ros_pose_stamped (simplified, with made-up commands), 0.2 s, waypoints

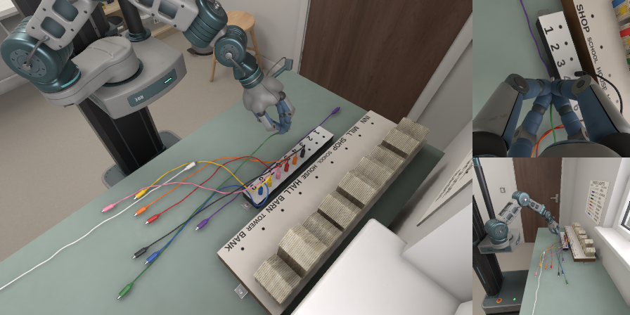R 552 193 834, 45 23 -86, 40 -92 -4, 6, tips 0 -11 157, 10 0 158, 0 14 159, -12 0 160. Camera 841 -270 1404, -43 41 -80, 74 68 -5
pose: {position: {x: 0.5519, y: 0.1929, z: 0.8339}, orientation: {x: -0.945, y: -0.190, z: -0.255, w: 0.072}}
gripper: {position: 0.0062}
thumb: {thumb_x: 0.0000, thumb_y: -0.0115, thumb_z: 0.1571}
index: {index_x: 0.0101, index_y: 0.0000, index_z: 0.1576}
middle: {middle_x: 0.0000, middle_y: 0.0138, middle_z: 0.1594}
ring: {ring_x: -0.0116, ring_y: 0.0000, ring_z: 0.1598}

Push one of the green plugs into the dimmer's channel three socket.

pose: {position: {x: 0.5605, y: 0.2277, z: 0.8339}, orientation: {x: -0.920, y: -0.249, z: -0.294, w: 0.069}}
gripper: {position: 0.0000}
thumb: {thumb_x: 0.0000, thumb_y: -0.0081, thumb_z: 0.1558}
index: {index_x: 0.0051, index_y: 0.0000, index_z: 0.1550}
middle: {middle_x: 0.0000, middle_y: 0.0041, middle_z: 0.1548}
ring: {ring_x: -0.0010, ring_y: 0.0000, ring_z: 0.1548}
